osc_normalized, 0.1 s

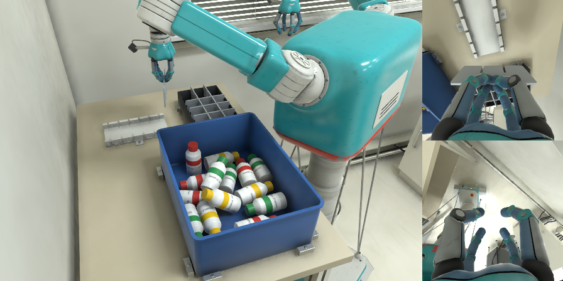R 381 -275 220, -2 -2 -100, -62 -79 3, 42, tips 0 -28 123, 27 0 123, 0 28 123, -28 0 123. L 494 279 182, 0 1 -100, 100 3 0, 3, tips 0 8 122, 8 0 123, 0 -9 123, -8 0 123. Base. Camera -313 923 693, 54 -58 -60, -74 -68 -1

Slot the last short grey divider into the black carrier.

[0.000, 0.000, 0.000, 0.000, 0.000, 0.000, 0.33, 0.000, 0.000, 0.000, 0.000, 0.000, 0.000, 0.000, 0.000, 0.000, 0.000, 0.000, 0.000, -0.009, -0.090, 0.003, -0.002, -0.002, -0.196, 1.00, 0.000, 0.000, 0.000, 0.000, 0.000, 0.000, 0.000, 0.000, 0.000, 0.000, 0.000, 0.000, 0.000, 0.000, 0.000]
